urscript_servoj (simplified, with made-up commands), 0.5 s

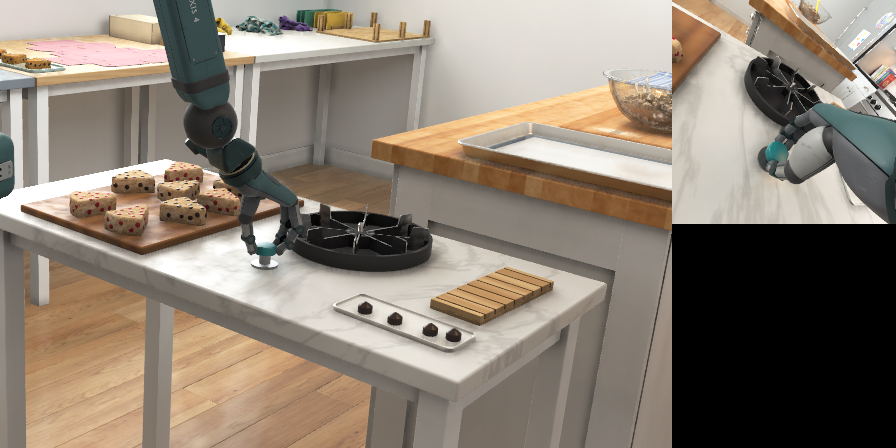R joints 38 44 119 -20 9, 484 -300 34, 6 7 -100, 71 -70 0, 27, tips 15 26 124, 24 68 125, 6 68 125. Torso joints 670. Base. Camera -882 -834 534, 91 28 -30, 32 -94 8
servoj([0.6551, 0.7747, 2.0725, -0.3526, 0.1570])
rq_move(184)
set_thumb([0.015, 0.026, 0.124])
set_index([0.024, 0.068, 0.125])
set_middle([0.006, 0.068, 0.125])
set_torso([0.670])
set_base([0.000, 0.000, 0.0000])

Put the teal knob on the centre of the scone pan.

servoj([0.6551, 0.7338, 2.0790, -0.3187, 0.1569])
rq_move(226)
set_thumb([0.017, 0.040, 0.120])
set_index([0.023, 0.059, 0.123])
set_middle([0.006, 0.061, 0.123])
set_base([0.000, 0.000, 0.0003])
